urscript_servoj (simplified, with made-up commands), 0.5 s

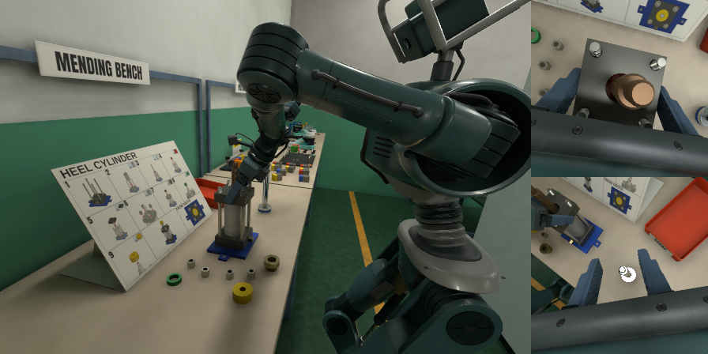R joints 103 75 -85 119 -79 63 1, 459 -233 316, 45 45 -77, 71 -70 0, 46. L joints 109 16 -118 108 -111 65 98, 489 31 165, 50 0 -87, -1 -100 -1, 88. Torso joints 407. Base. Camera 255 674 430, 22 -93 -30, -97 -24 5
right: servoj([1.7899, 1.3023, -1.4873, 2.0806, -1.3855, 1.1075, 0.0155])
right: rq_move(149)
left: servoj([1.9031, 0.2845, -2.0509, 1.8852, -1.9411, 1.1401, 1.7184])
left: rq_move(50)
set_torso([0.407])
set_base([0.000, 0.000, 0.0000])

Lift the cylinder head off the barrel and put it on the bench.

right: servoj([1.7901, 1.3041, -1.4871, 2.0830, -1.3859, 1.1071, 0.0161])
left: servoj([1.9760, 0.3126, -1.9841, 1.8956, -1.8384, 1.1905, 1.6490])
left: rq_move(73)
